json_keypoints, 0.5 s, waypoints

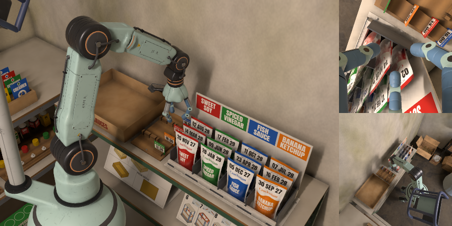R 334 -223 207, -1 0 -100, 94 -34 -1, 48, tips 0 -32 147, 27 16 147, -28 16 147. Base. Camera -719 -572 1146, 72 26 -64, 33 -94 -1
{"arm": {"points": [335.4, -223.2, 326.5, 302.7, -211.9, 206.7, 366.3, -235.0, 206.3], "thumb": [0.0, -32.1, 146.7], "index": [27.3, 16.0, 147.0], "middle": [-27.7, 15.6, 146.8]}, "base": [0.0, 0.0, 0.000]}

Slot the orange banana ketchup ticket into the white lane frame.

{"arm": {"points": [367.2, -190.1, 239.4, 335.9, -177.7, 119.3, 399.7, -201.1, 119.5], "thumb": [0.0, -32.3, 146.7], "index": [27.6, 15.9, 147.1], "middle": [-28.1, 16.1, 146.8]}, "base": [0.2, -0.1, 0.000]}
